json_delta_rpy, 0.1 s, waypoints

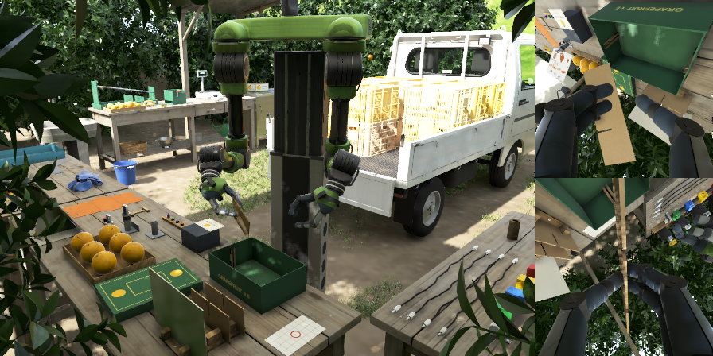R 478 -6 1100, 29 83 -48, -72 52 46, 0, tips 0 -7 145, 12 8 146, -12 7 146. L 389 169 1072, 22 -76 -61, 59 60 -54, 28, tips 0 23 146, 12 -22 147, -12 -22 147. Base. Camera 1523 578 1590, -87 -39 -30, -41 91 -1

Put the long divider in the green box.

{"right": {"position": {"x": -11.4, "y": 10.3, "z": -14.8}, "rotation": {"roll": -8.4, "pitch": 1.0, "yaw": 4.3}, "thumb": {"thumb_x": 0.0, "thumb_y": 18.8, "thumb_z": -11.0}, "index": {"index_x": 0.0, "index_y": -15.6, "index_z": -7.5}, "middle": {"middle_x": 0.0, "middle_y": -15.9, "middle_z": -7.7}}, "left": {"position": {"x": -6.0, "y": 3.1, "z": -3.9}, "rotation": {"roll": 0.2, "pitch": 0.0, "yaw": -0.1}, "thumb": {"thumb_x": 0.0, "thumb_y": 0.1, "thumb_z": 0.0}, "index": {"index_x": 0.0, "index_y": 0.1, "index_z": -0.1}, "middle": {"middle_x": 0.0, "middle_y": 0.3, "middle_z": -0.1}}, "base": {"forward": 0.3, "left": 0.4, "turn_left": 0.0}}
